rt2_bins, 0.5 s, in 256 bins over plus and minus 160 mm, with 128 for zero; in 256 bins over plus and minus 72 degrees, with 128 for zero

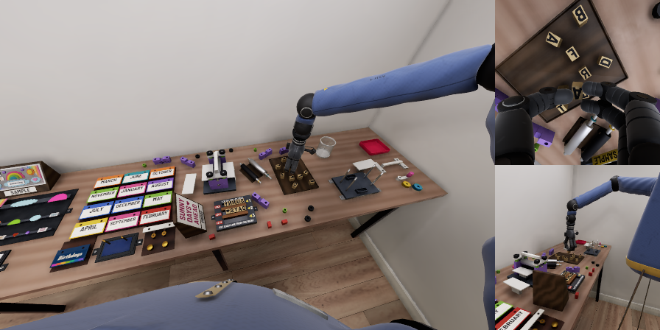R 748 -115 87, 1 0 -100, -97 24 -1, 12, tips 0 -18 158, 15 16 160, -15 16 160. Base. Camera 136 9 755, 66 12 -74, 18 -98 0

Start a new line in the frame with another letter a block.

0 36 191 136 128 128 90 255 128 128 128 128 128 128 128 128 128 128 128 128
